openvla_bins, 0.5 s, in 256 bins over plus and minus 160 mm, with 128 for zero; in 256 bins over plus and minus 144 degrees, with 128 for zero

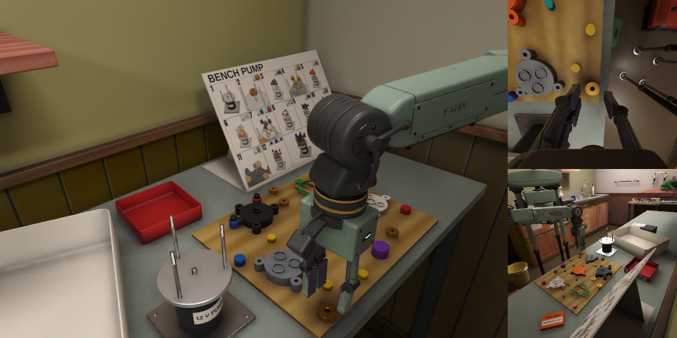R 109 173 502, 2 88 47, 68 33 -65, 39. Base. Camera 1237, -2 -88 -47

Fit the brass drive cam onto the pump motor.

129 148 138 128 128 128 83 128 128 128
